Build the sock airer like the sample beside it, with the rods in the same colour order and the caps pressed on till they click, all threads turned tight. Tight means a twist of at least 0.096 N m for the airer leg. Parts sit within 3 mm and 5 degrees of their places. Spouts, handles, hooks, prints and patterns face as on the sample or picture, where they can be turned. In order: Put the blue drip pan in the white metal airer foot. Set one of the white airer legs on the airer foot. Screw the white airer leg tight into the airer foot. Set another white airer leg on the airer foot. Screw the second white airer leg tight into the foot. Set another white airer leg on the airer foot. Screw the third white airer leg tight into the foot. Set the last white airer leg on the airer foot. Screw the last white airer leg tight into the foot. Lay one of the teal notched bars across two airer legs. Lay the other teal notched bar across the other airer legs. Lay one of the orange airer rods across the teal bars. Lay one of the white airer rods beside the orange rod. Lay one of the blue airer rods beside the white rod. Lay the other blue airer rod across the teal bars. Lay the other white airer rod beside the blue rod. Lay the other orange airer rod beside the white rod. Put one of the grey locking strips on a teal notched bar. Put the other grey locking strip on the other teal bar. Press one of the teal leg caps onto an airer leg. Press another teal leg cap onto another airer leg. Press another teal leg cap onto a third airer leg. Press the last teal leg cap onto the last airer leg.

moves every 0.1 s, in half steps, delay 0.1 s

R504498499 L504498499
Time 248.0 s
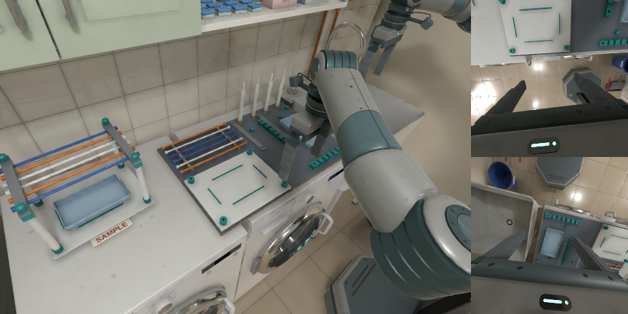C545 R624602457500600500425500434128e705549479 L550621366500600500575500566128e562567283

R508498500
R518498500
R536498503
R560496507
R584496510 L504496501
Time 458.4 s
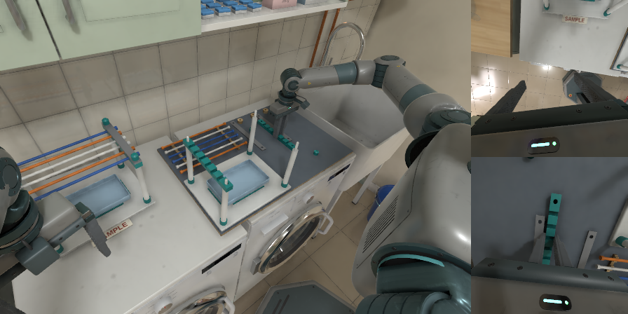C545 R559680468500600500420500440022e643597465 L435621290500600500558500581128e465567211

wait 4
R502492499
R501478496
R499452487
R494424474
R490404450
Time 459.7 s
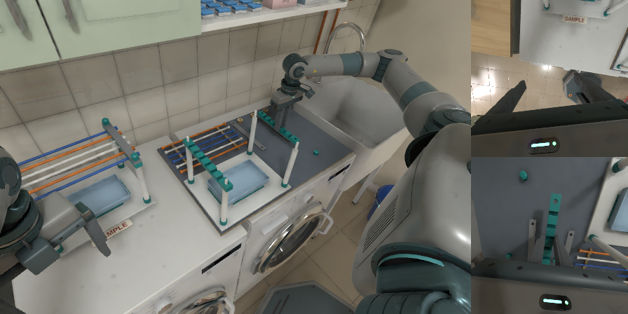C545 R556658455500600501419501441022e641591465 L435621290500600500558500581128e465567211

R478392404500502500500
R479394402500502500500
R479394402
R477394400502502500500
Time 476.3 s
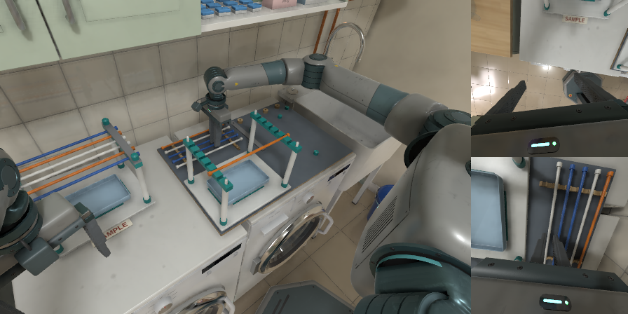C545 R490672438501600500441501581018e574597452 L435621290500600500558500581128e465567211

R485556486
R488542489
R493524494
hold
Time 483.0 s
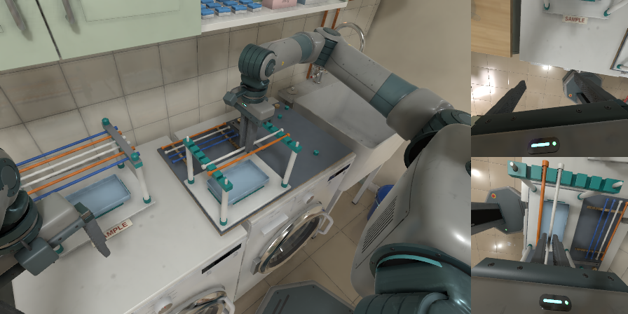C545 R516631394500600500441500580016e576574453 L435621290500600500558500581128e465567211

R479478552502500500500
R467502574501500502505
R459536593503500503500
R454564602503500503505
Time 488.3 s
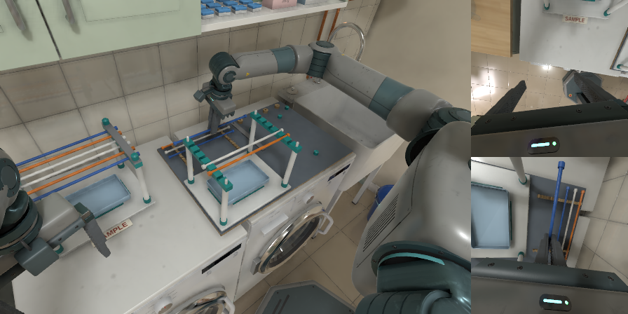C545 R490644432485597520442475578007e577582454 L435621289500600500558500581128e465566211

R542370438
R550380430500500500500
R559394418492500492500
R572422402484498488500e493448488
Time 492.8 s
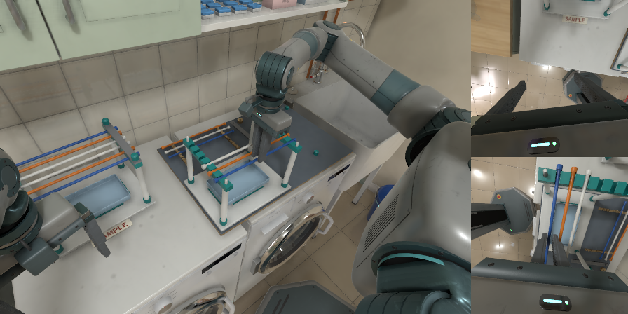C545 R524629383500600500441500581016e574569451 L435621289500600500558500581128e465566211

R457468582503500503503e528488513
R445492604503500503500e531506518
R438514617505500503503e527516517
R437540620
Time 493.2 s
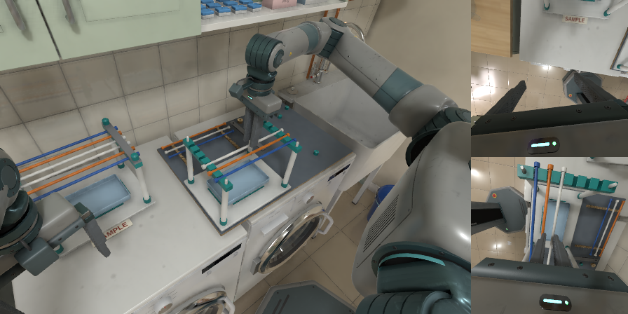C545 R516627397499600502441498581022e579569454 L435621290500600500558500581128e465566211

R440560619505500503503
R443574614
R444580610503500505504
R446582610
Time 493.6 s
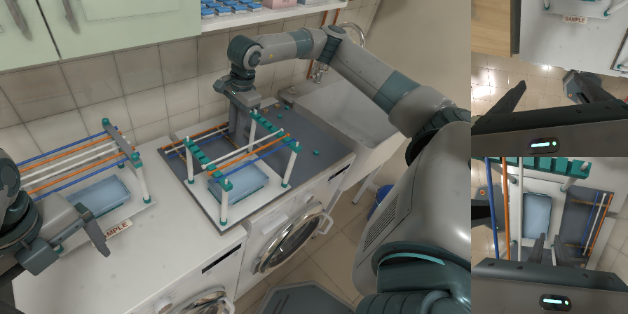C545 R506637415498600503441497581029e581576456 L435621290500600500558500581128e465566211

R445580612501500502503
R443576614500500500500
R439572613
R437568612498500500500
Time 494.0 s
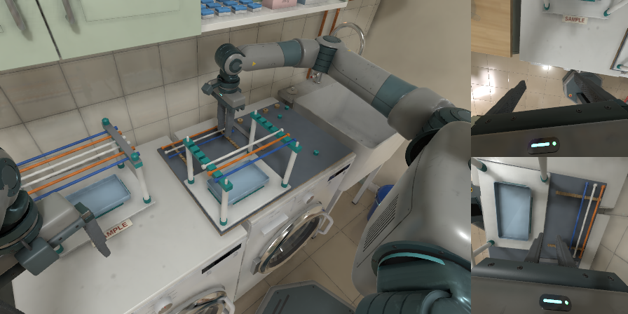C545 R497649433499600502441497581032e580583456 L435621290500600500558500581128e465566211

R437564612498500500500
R442562601496500499500
R450558586
R461552556
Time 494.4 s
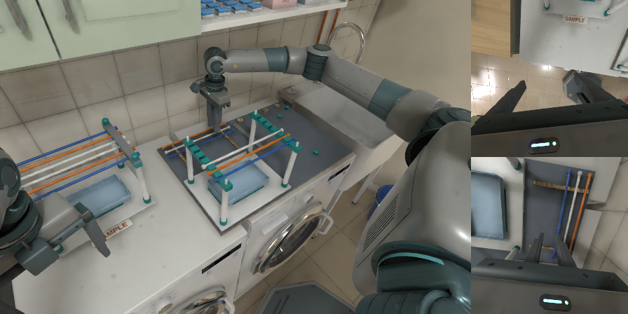C545 R487659449500600500441500581032e573589452 L435621290500600500558500581128e465566211

R474540531
R486526513502500500500
R495512503
hold
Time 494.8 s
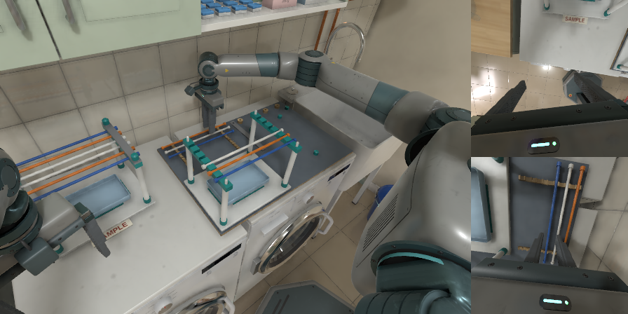C545 R484664453500600500441500581032e569592449 L435621290500600500558500581128e465566210

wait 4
R502498499
hold
hold
R499506496500500500496
R496518493500500500486
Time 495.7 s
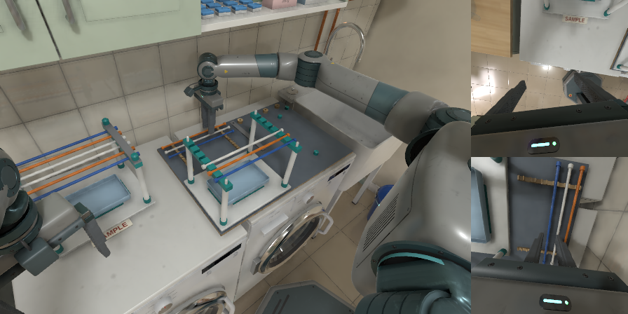C545 R484664453500600500441500581032e569592449 L435621290500600500558500581128e465566211

R491540487
R485556484
R482566481
R482568481
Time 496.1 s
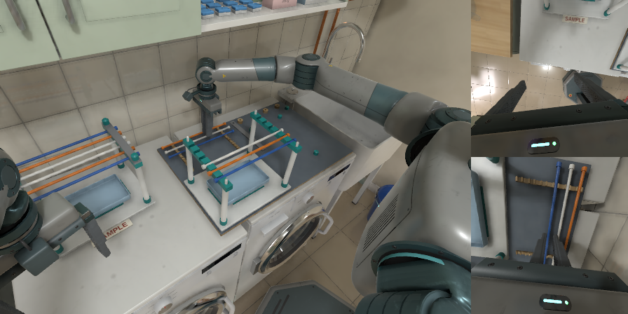C545 R482671451500600500441500581018e566596447 L435621290500600500558500581128e465566211

R485556486
R490542489
R495524495
hold
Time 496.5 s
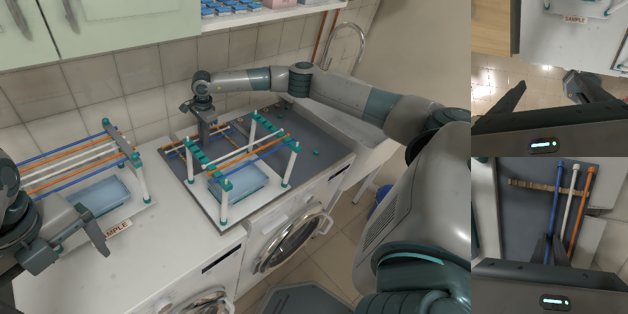C545 R479680449501600500441500581018e563600444 L435621290500600500558500581128e465566211

R500504498
hold
R502500499500500502490
hold
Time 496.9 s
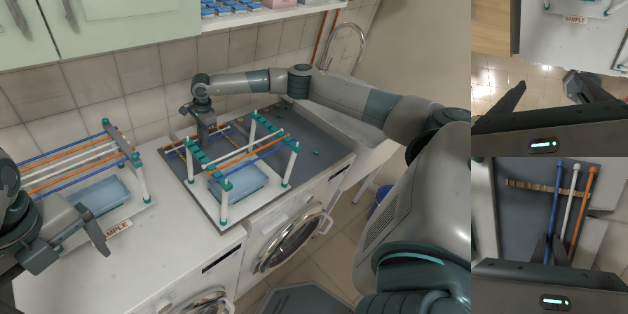C545 R478681449500600500441500581015e563601444 L435621290500600500558500581128e465566211

hold
R504498501500500500497
hold
hold
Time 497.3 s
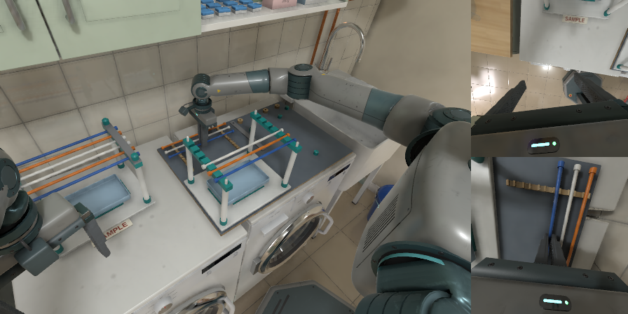C545 R479681449500600500441500581007e563601444 L435621290500600500558500581128e465566211

R502498500
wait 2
R502486500
R502470499
R509440490503500503500
R518414478509500506500
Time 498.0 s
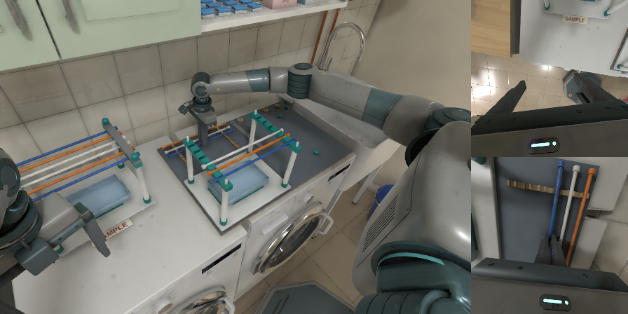C545 R479678448500600501441500581007e564599445 L435621290500600500558500581128e465566211

R530392462516500512500
R542382447519500515500e557426543
R549376436522500518500e554424538 Le497500505
R552374431522500518500
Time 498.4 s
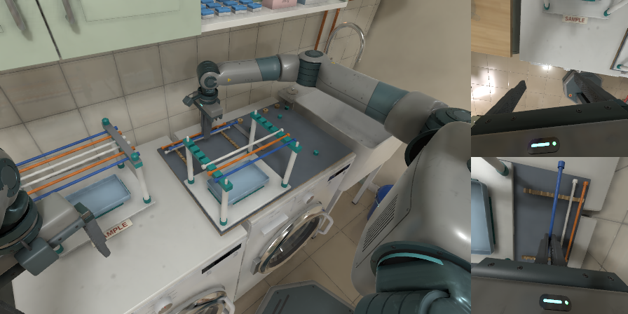C545 R483660441492599510441487580007e572588451 L435621289500600500558500581128e465567211

R552370431521500515500
R549368434519500515500
R547366435516500510500
R545366435
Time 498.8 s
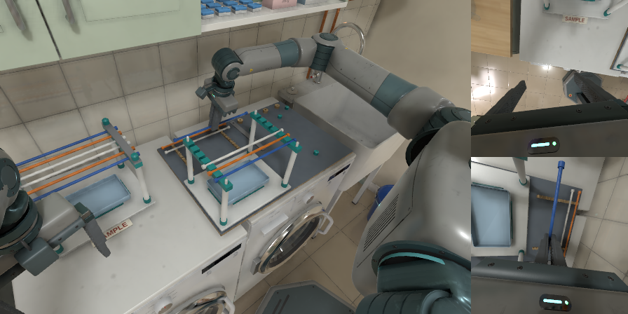C545 R491640430483596522443473577007e578576454 L435621290500600500558500581128e465566211

R548374431499500498500
R551390428488500491500
R550424430479500485500
R545462435476500482500
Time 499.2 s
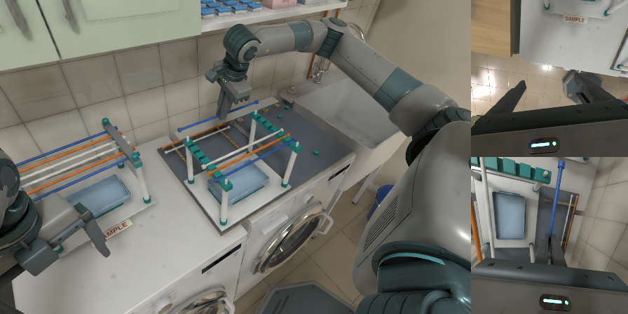C545 R498622420486597519442476578007e579567453 L435621289500600500558500581128e465566211

R536508447478500482500
R526542461481500485500
R518556476e490532500
R511550488493500494500e494526501
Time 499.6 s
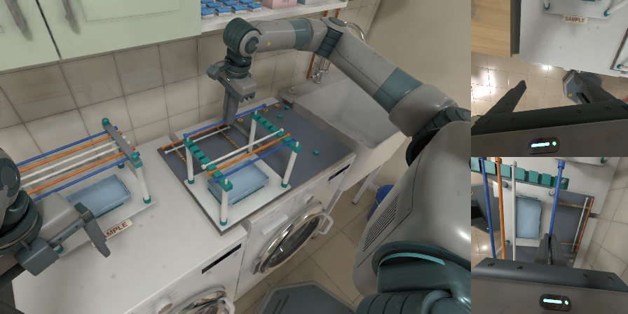C545 R502626412494599509441490580007e577569453 L435621290500600500558500581128e465566211

R508534494
hold
hold
hold
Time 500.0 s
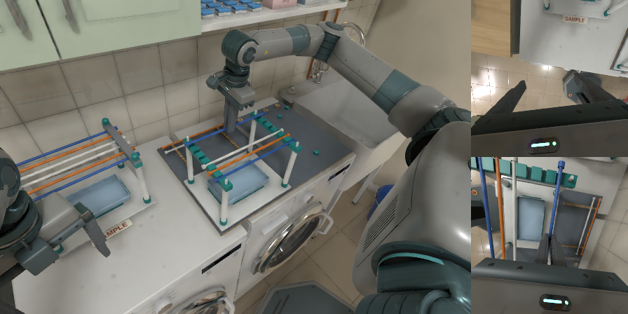C545 R503630412495600507441491580007e577571453 L435621290500600500558500581128e465566211

hold
R503500503
R505502503500500498500
R505506503
R503512503
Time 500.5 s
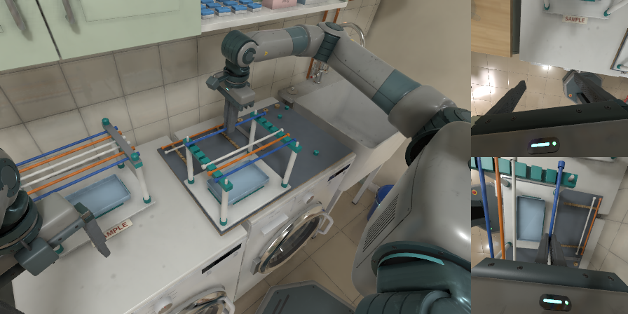C545 R503631412496600507441492580007e577571453 L435621290500600500558500581128e465566211

R504516501
R502516500
R504512501
hold
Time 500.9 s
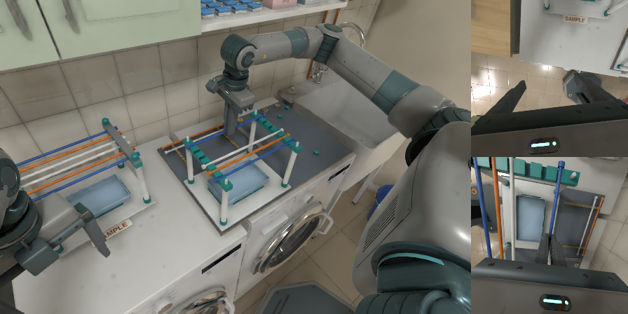C545 R503633412496600508441492580007e577573453 L435621290500600500558500581128e465566211

hold
hold
R502498500502500500509
hold
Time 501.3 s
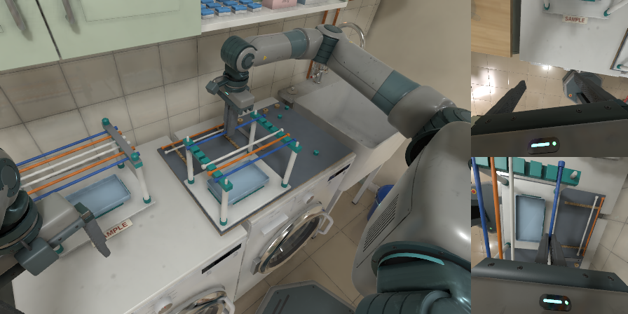C545 R503634412496600508441492580016e577573453 L435621290500600500558500581128e465566211

hold
hold
hold
R504486499
R504474499
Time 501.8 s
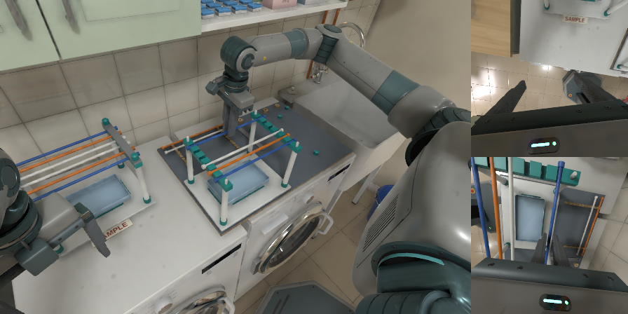C545 R503633412496600508441491580016e577573453 L435621290500600500558500581128e465566211

R500460510503500505500
R492458523508500508500
R483472543514500512500
R477496560517500515505
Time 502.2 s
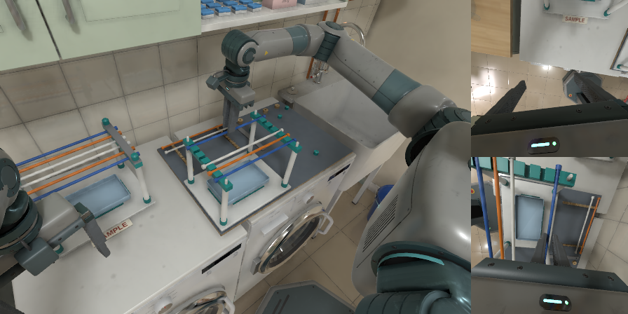C545 R502628414494599511441488580016e578569453 L435621290500600500558500581128e465566211

R474536572516500512500
R472570580512500509505
R468590589503500503500
R461596598494500499505
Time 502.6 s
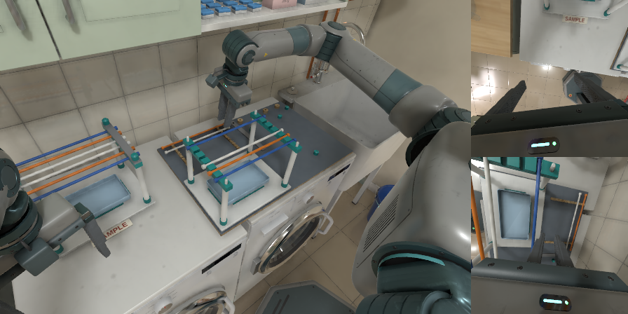C545 R497634425488598518442478578025e580574455 L435621290500600500558500581128e465566211

R454590604489500493500
R451584607484500490500
R446578610482500489500
R446574610482500489500
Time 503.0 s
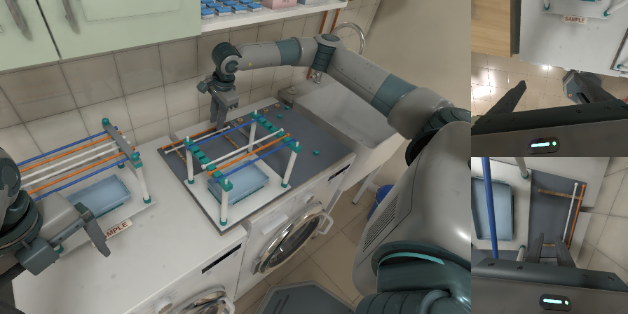C545 R490648441492599512441486580030e577583454 L435621290500600500558500581128e465566211

R448570602482500489500
R452566587484500490503
R463556559489500493500
R476544531
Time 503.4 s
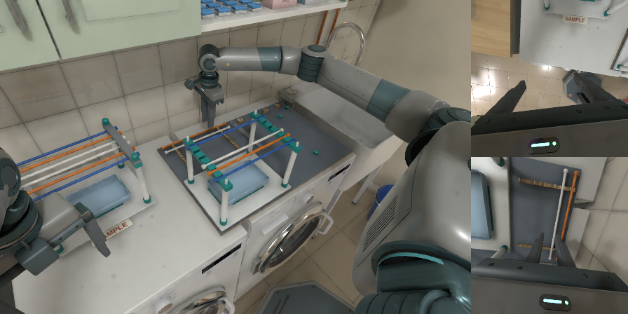C545 R481660457499600501441499581033e566590447 L435621290500600500558500581128e465566211

R489526512
hold
hold
hold
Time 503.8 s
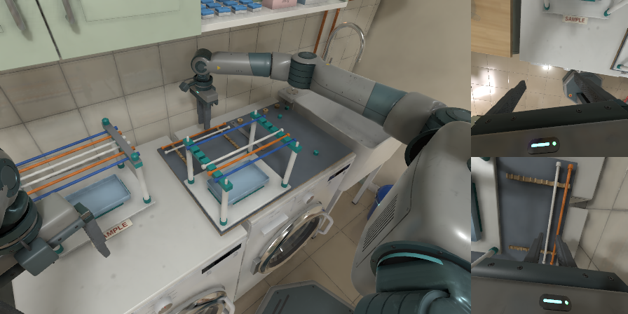C545 R479664460500600500441500580033e563592445 L435621290500600500558500581128e465566210

hold
hold
hold
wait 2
R500506498500500500495
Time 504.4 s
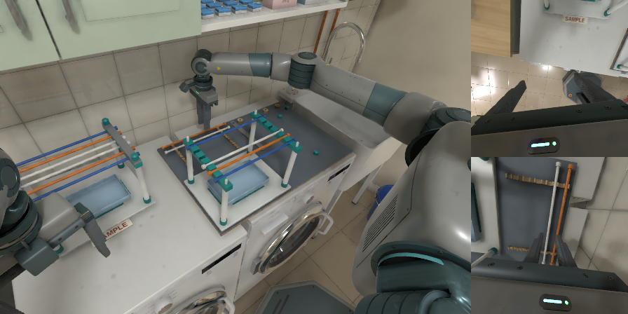C545 R479664459500600500441500580033e563592445 L435621290500600500558500581128e465566211

R498518493500500500485
R491540485
R486558480
R482566479
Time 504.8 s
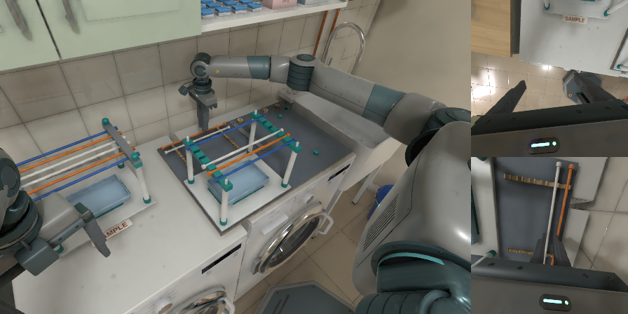C545 R477669458500600500441500580018e561594444 L435621290500600500558500581128e465566211

R482568481
R485556484
R491542487
R496524493
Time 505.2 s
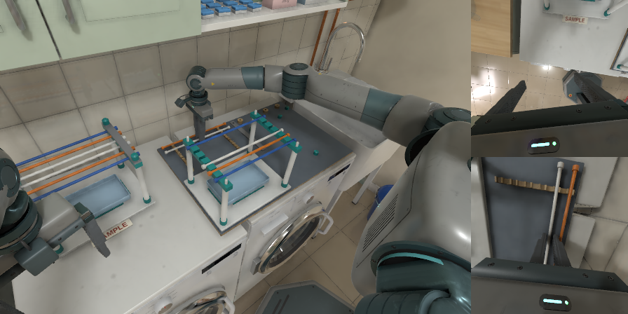C545 R474679455500600500441500581018e558600440 L435621290500600500558500581128e465566211

hold
hold
R502500500
R504500501500500500489
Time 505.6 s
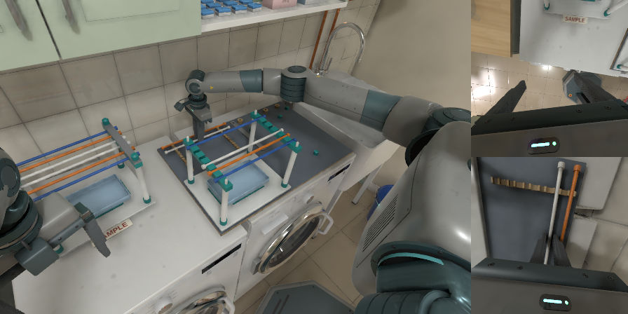C545 R474681455500600500441500580018e557600439 L435621290500600500558500581128e465566211

hold
hold
R504498501
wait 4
R504498501
hold
hold
R504486501
R504472499
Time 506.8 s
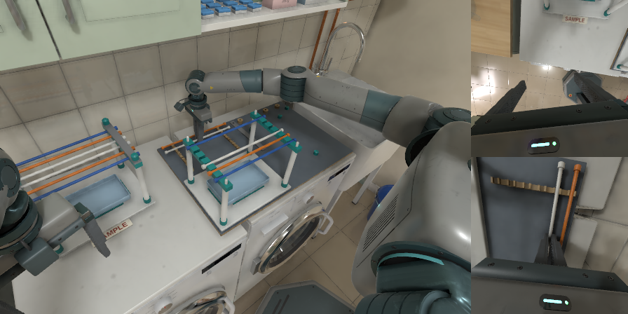C545 R474681455500600500441500580007e557600439 L435621290500600500558500581128e465566211

R510446492503500503500
R517424480507500506500
R530406462512500509500
R542398447516500512500
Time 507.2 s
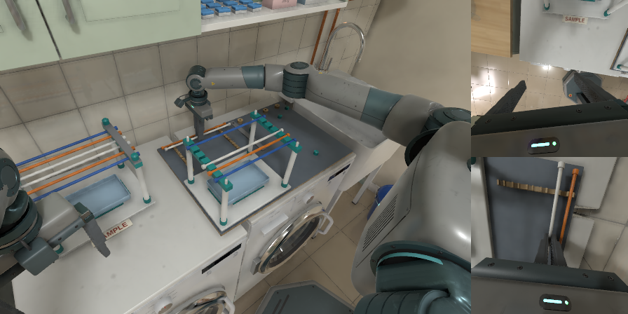C545 R475673453499600503441497580007e562595444 L435621290500600500558500581128e465566211

R552396432519500515500
R556396423520500517500e565436545
R559394420520500517500
R559392420521500515500
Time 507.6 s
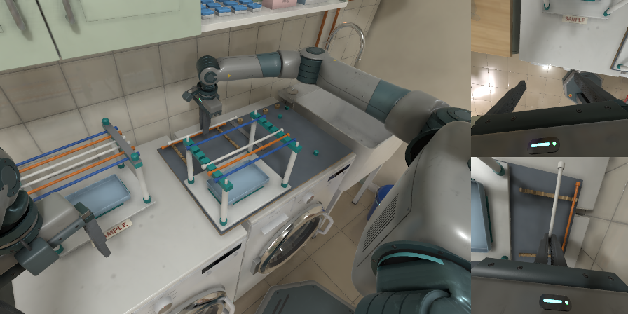C545 R482657443490599514441483579007e574585452 L435621290500600500558500581128e465566211

R556388423517500513500
R553382429514500510500
R548378431
R550378432
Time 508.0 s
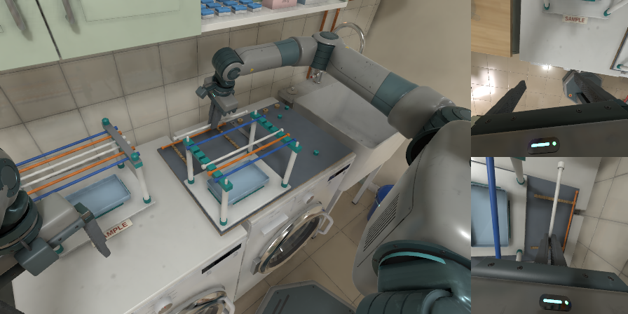C545 R490639431483596523443471577007e578574454 L435621290500600500558500581128e465566211

R554392425493500494500
R562414416484500488500e499448489
R570450402474500479500
R578484392469500476500
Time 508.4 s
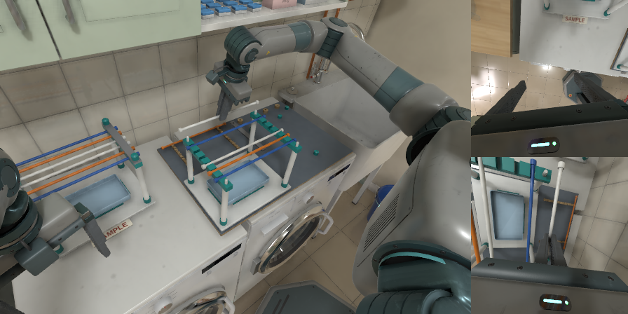C545 R499623419485597520443475578007e579565453 L435621289500600500558500581128e465566211

R576516393467500473500
R569538406471500476500
R550544432478498482500
R531542458
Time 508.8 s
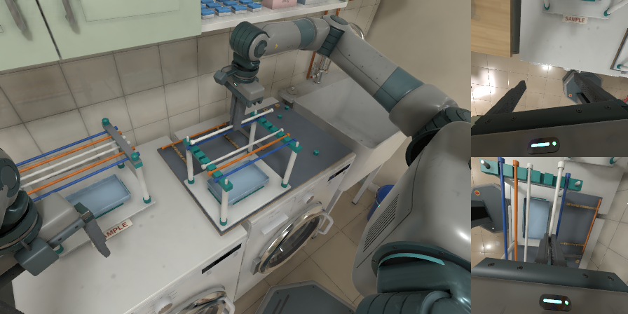C545 R509625403497600505441495580007e577569453 L435621290500600500558500581128e465566211

R517528482
hold
R505504497
hold
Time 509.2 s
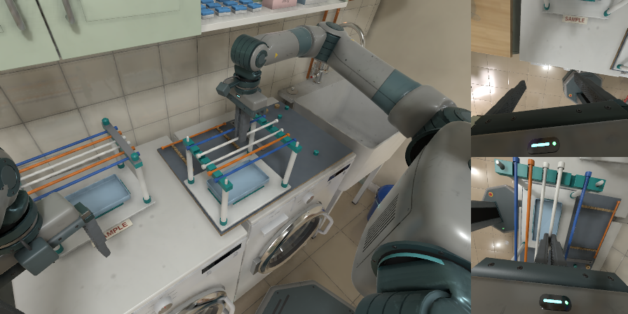C545 R512630400500600501440500580007e577571453 L435621290500600500558500581128e465566211

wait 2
R502500500
R502502500500502500500
R502508500
R502514500
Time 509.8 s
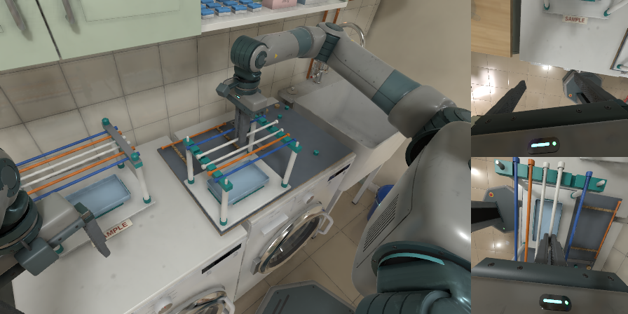C545 R512630400501600501440500580007e577572453 L435621290500600500558500581128e465566211

R502516500
R504516501
R504510501
hold
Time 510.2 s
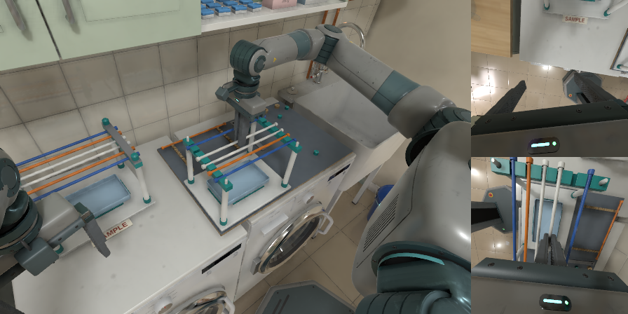C545 R512633400501600501441500580007e577573453 L435621290500600500558500581128e465566211

hold
hold
R502500500500500500509
hold
hold
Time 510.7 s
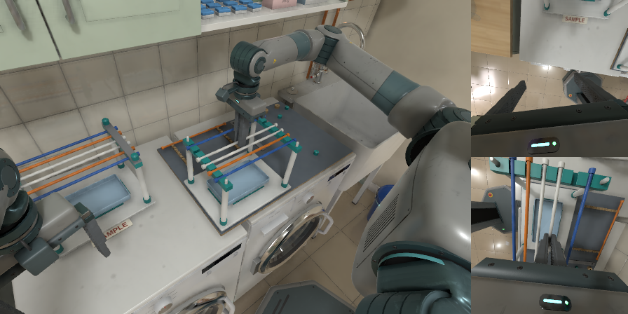C545 R512633400501600501441500580016e577574453 L435621290500600500558500581128e465566211

hold
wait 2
R504484499
R501472502
R494458515503500503500
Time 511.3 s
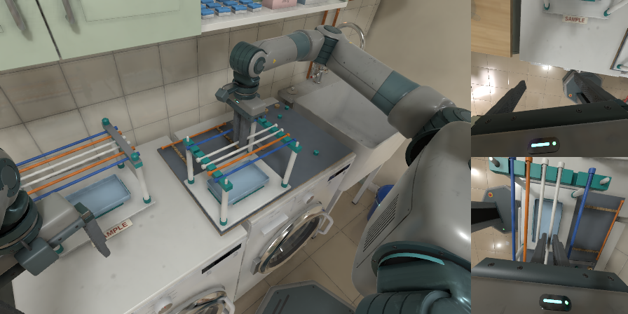C545 R512633400501600501441500580016e577573453 L435621290500600500558500581128e465566211

R484452533507500506500
R466456564514500512500e510468500
R450468593520500517503
R442496611526500521500
